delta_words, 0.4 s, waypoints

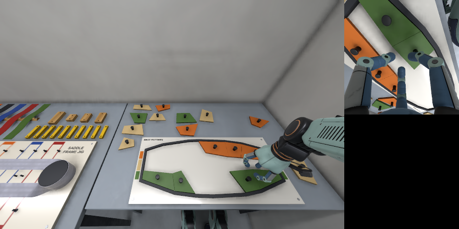R 341 496 170, -3 100 3, -90 -1 -44, 31, tips 0 -23 146, 20 12 147, -20 11 146. Base. Head 0 46. Camera 562, 0 72 70, 100 0 0

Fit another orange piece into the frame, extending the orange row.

R right 90 away 133 tipnear 1 ccw 2 tipright 1 open 1t500499500i500500500m500500500 B500500500
